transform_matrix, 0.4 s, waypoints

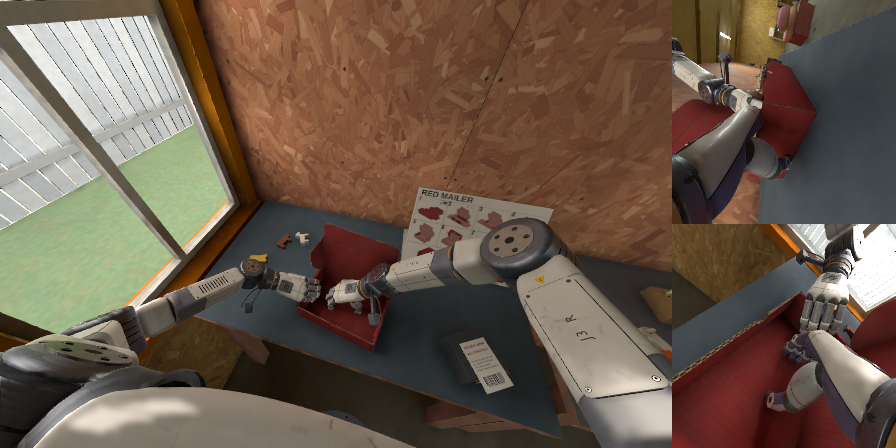R 438 85 17, 0 0 -100, -8 100 0, 64, tips 19 7 124, 21 86 125, 4 86 124, -12 87 122, -27 89 109. L 458 210 20, 51 -39 -77, 30 92 -26, 13, tips 9 -32 123, 21 -60 124, 4 -61 124, -13 -62 122, -29 -66 110. Camera 123 22 749, 67 20 -72, 28 -96 0
right matrix: -0.997 -0.080 -0.001 0.438 -0.080 0.997 0.004 0.085 0.001 0.004 -1.000 0.017; gripper: 0.064; thumb: 0.019 0.007 0.124; index: 0.021 0.086 0.125; middle: 0.004 0.086 0.124; ring: -0.012 0.087 0.122; little: -0.027 0.089 0.109
left matrix: -0.805 0.301 0.511 0.458 0.097 0.917 -0.386 0.210 -0.585 -0.261 -0.768 0.020; gripper: 0.013; thumb: 0.009 -0.032 0.123; index: 0.021 -0.060 0.124; middle: 0.004 -0.061 0.124; ring: -0.013 -0.062 0.122; little: -0.029 -0.066 0.110

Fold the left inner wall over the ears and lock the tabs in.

right matrix: -0.996 -0.088 0.001 0.440 -0.088 0.996 0.001 0.082 -0.001 0.001 -1.000 0.004; gripper: 0.063; thumb: 0.015 0.008 0.125; middle: 0.004 0.086 0.126; ring: -0.012 0.086 0.122; little: -0.028 0.089 0.109
left matrix: -0.791 0.314 0.525 0.462 0.101 0.914 -0.393 0.212 -0.604 -0.258 -0.754 0.025; gripper: 0.011; thumb: 0.011 -0.034 0.123; index: 0.021 -0.059 0.124
